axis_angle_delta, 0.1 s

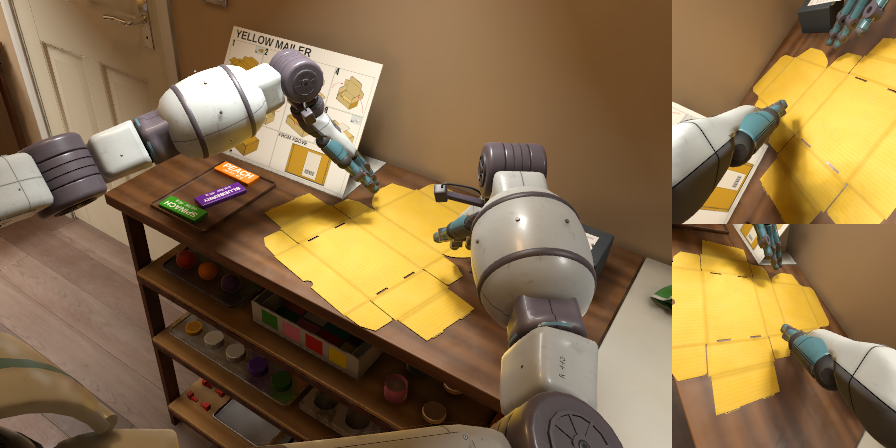R 854 -222 906, -27 -17 -95, 81 50 -32, 34, tips 72 128 92, 38 175 123, 6 190 126. L 923 155 910, -27 17 -95, -80 50 32, 33, tips 72 -128 91, 37 -174 124, 6 -190 126. Base. Camera 56 -507 1624, 66 47 -59, 59 -81 1

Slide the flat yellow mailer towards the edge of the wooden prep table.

right position: -0.1 0.1 0.1; gripper: 3.2; thumb: 0.0 0.0 0.0; index: 0.0 -0.1 0.0; middle: 0.0 -0.1 0.0
left position: 0.0 0.1 -0.4; rotation: -0.53 -0.85 0.02 0.6; gripper: 3.4; thumb: 0.1 0.0 0.0; index: 0.1 -0.3 -0.5; middle: 0.0 0.0 0.0
base: 0.0 0.0 0.0
